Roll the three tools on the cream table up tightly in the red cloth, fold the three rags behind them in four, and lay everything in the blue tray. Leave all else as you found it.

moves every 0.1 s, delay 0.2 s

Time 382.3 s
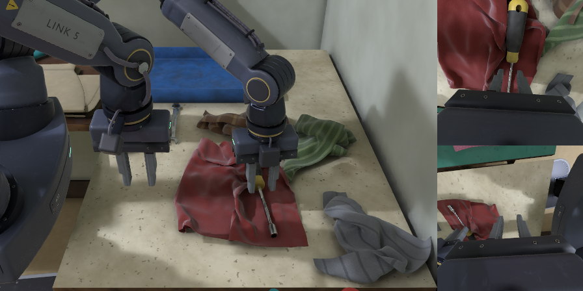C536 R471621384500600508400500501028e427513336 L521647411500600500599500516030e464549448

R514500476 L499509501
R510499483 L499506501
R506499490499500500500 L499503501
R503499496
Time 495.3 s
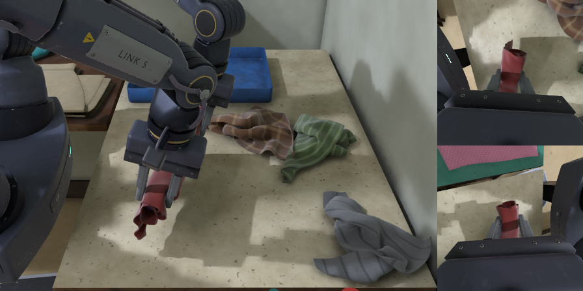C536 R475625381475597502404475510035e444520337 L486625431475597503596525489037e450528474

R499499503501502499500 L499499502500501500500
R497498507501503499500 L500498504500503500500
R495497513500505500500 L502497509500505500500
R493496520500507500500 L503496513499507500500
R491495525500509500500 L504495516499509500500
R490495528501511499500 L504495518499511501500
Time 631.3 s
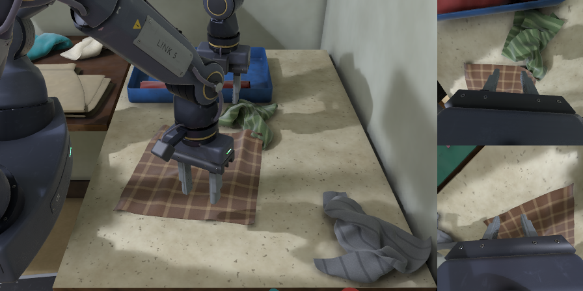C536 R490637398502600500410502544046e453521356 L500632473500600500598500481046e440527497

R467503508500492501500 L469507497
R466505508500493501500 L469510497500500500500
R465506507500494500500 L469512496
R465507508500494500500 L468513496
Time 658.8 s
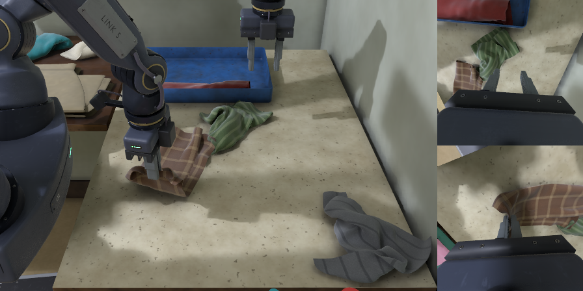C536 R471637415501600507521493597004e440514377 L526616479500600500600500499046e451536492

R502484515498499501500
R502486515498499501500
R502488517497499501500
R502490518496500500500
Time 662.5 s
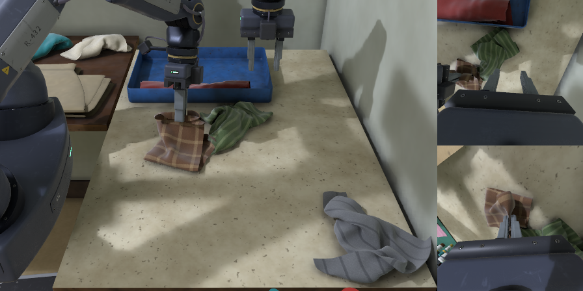C536 R479639461494595470519530593004e444543422 L526616479500600500600500499046e451536492

R503505502497503501500
R504507503497504502500
R504508504496505502500
R505509504496505502500
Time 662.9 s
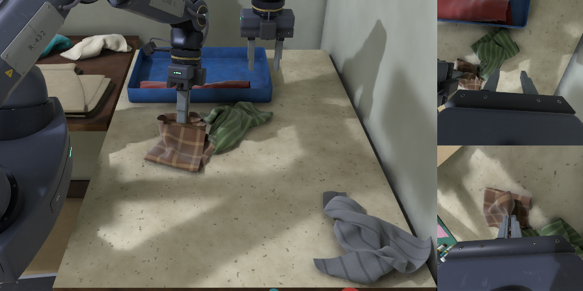C536 R481641462491594467522534591004e446548425 L526616479500600500600500499046e451536492

R505509504496504501500
R504510503497503501500
R503511502497503500500
R502511502497503500500
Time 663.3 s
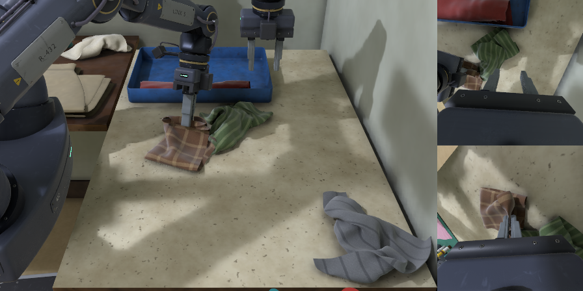C536 R483645464487592463526540588004e448557428 L526616479500600500600500499046e451536492

R502510501497502500500
R501507501498501500500
R500504500499501500500
hold
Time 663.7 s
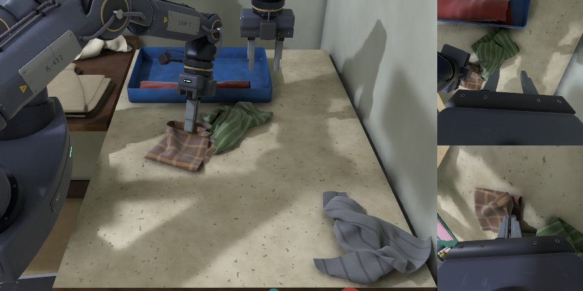C536 R484649465486590459529543585004e450565431 L526616479500600500600500499046e451536492

hold
R500500499
hold
hold
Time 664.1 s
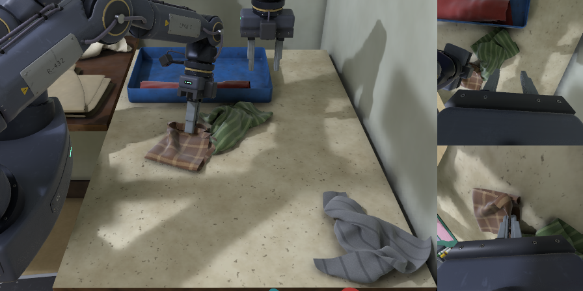C536 R484650465485590459529543585004e450566431 L526616479500600500600500499046e451536492

hold
R498498498500500499518
R497498498
hold
hold
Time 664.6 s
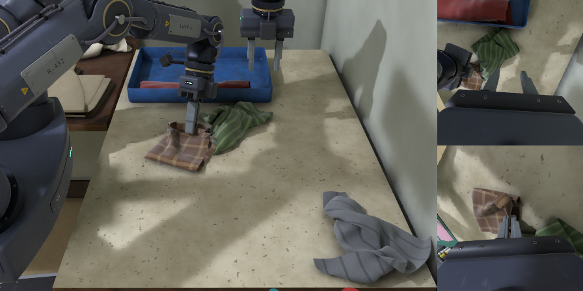C536 R484649465486590459530543585004e449565431 L526616479500600500600500499046e451536492

R499500500505500498500
R499500502510500497500
R501499507513500496500
R504501512513500495500
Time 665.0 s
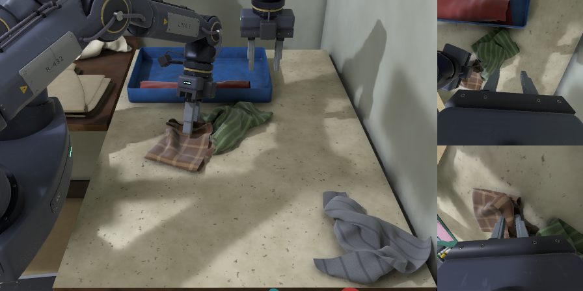C536 R484650465488592463530539587022e449560429 L526616479500600500600500499046e451536492

R506500516514500495500
R505498517514500495500
R505493515511500496500
R503489512508500497500
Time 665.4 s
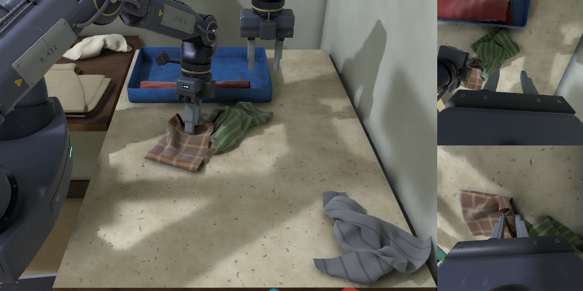C536 R486650470494598481532520592022e449553426 L526616479500600500600500499046e451536492

R501487506506500498500
R500485501505500499500
R499485498503500499500
R500485499503500499500
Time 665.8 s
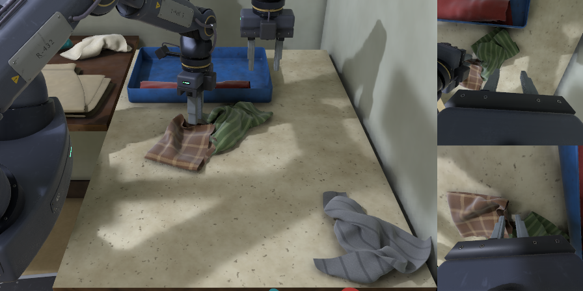C536 R487646475498600492533509594022e448548423 L526616479500600500600500499046e451536492

R499486499503500499500
R499486498504500499500
R499485498504500499500
R499486498503500499500
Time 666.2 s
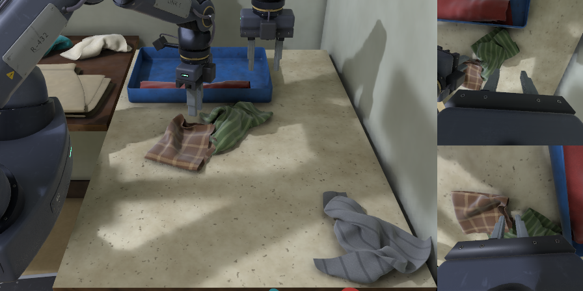C536 R487640475499600496533504594022e447543420 L526616479500600500600500499046e451536492

R499491499
R499496499
hold
hold
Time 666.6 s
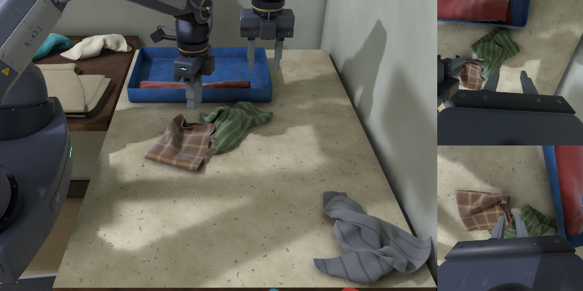C536 R487636474500600499533501594022e446540418 L526616479500600500600500499046e451536492

R500498499500498499524 L499498501
R502498499500496499500 L499498504
R504496499501492500500 L499497509
R507496499501488500500 L499496512
R508494499500484500500 L499495516
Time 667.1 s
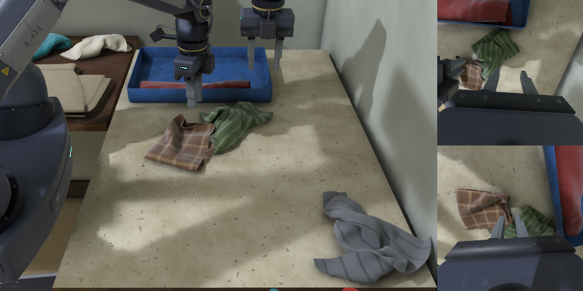C536 R487636474501600499529500596023e447540418 L526616481500600500600500499046e451536492

R508494499500482500500 L499495518
R510493499500481500500 L499495519
R510492499500481500500 L499496519
R510493499500480500500 L499495519
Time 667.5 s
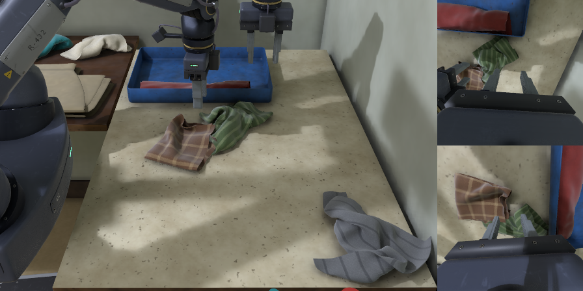C536 R491634474500600500507500600046e450541416 L526614488500600500600500499046e450537495

R510493499500481500500 L499495519
R510493499500481500500 L499495519
R510494499500481500500 L499495519
R510495500501481499500 L499496519
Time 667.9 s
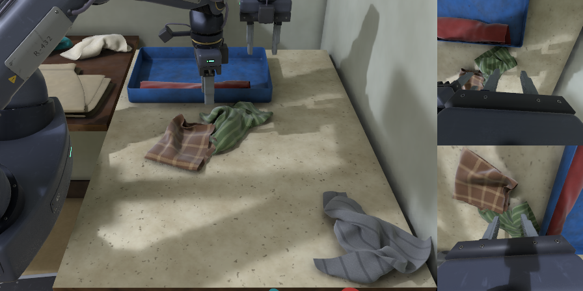C536 R496631474500600500479500598046e453543414 L526613496500600500600500499046e449537498

R510496501501481499500 L498497519
R511499502501482499500 L497499518
R512503502501482499500 L497502517
R513505503501482499500 L496504518
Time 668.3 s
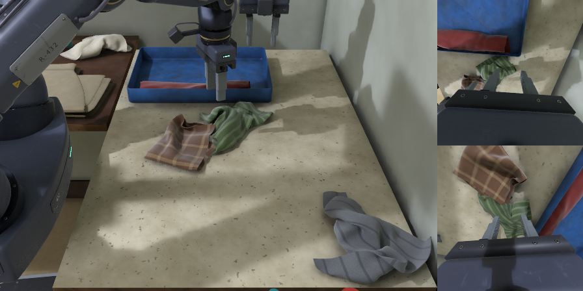C536 R500629475501600501453500588046e456546414 L526611504500600500600500499046e449538501

R513507503501482498500 L495505517500500499500
R513507504501482498500 L495505518
R513507504502483498500 L495504516
R514507504502483498500 L495504517
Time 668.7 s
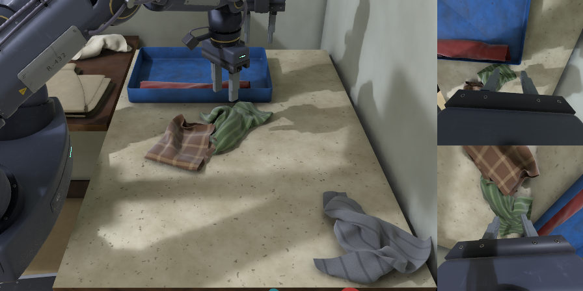C536 R506632476502600502432500573046e460552414 L525613512500600500600500499046e447540504

R514507504502483498500 L495505517
R512507505501483498500 L495505517
R513507504501483498500 L495505517
R512507504501484498500 L495504515
